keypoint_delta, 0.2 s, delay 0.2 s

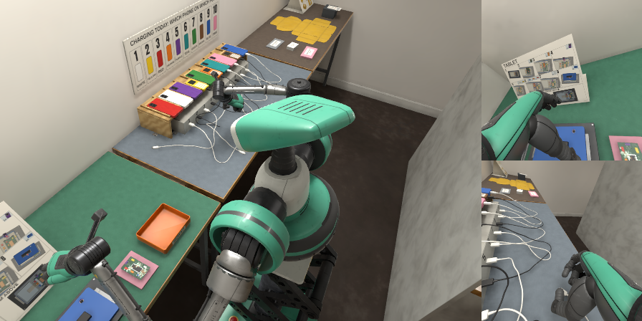R 13 890 1223, -15 92 35, 92 0 39, 12, tips 17 28 106, 18 66 107, 7 44 74, -10 40 66, -22 39 60. L -383 812 359, 1 98 18, 100 0 -3, 96, tips 15 12 123, 21 -106 124, 4 -106 125, -13 -107 122, -28 -104 102. Base. Camera 1014, 5 72 70, 100 -6 0

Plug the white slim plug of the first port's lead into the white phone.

R521574487496500498504500502t500500500i500500500m500500500r500500500l500500500 L500500500 B500500500
